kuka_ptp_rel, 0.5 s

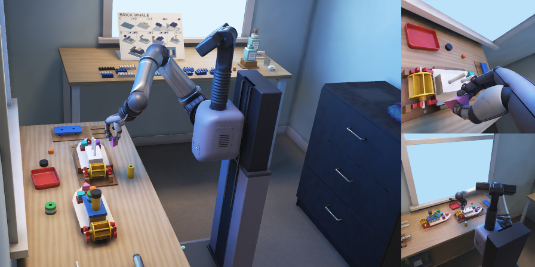R joints 143 13 58 104 108 90 -57, 448 -15 178, -1 -1 -100, 63 -78 0, 13, tips 12 24 105, 20 47 106, 5 51 105, -8 36 47. Torso joints 624. Base. Camera 757 1561 1063, -34 -82 -46, -94 33 11

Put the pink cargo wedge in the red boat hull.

PTP_REL {A1 -0.43, A2 9.78, A3 -10.88, A4 -3.62, A5 -1.63, A6 3.72, A7 2.80}
GRIP(0.0)
